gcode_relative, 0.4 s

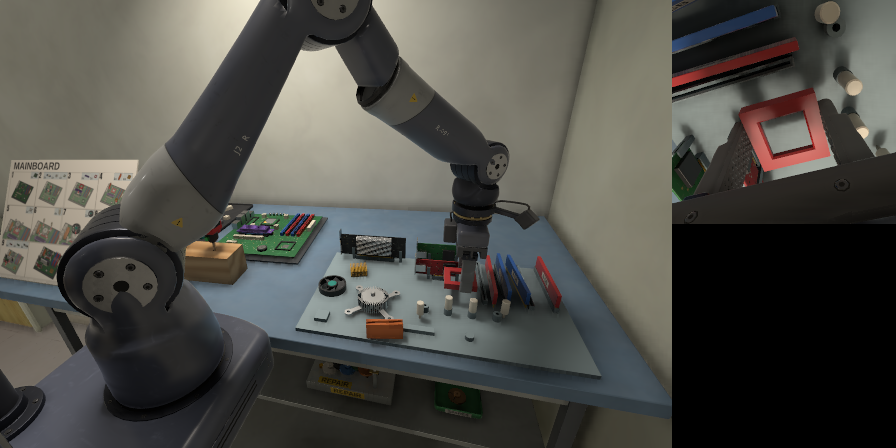R 375 -407 57, 1 1 -100, -100 1 -1, 57. Base. Camera -183 -334 424, 86 28 -42, 27 -96 -7

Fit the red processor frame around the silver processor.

G91 G1 X25.9 Y54.5 Z51.0 A0.0 B0.0 C0.0 S47.2
